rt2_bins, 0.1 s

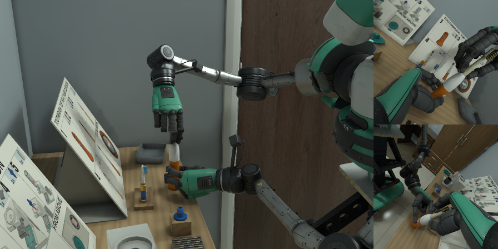R 508 -198 152, 1 1 -100, -16 99 0, 20, tips 15 30 125, 24 65 125, 6 65 125, -10 40 66, -22 39 60. L 506 -190 53, 50 -84 -21, -86 -52 1, 20, tips 17 -26 124, 27 -61 126, 8 -62 125, -10 -43 56, -22 -42 51. Base. Camera 536 848 562, -6 -94 -34, -100 6 -1

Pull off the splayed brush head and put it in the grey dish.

0 128 128 128 128 128 128 223 128 130 128 128 127 128 128 127 128 128 128 128 128 128 128 128 128 128 128 128 128 241 128 128 128 128 128 128 128 128 128 128 128 128 128 128 128 128 128 128
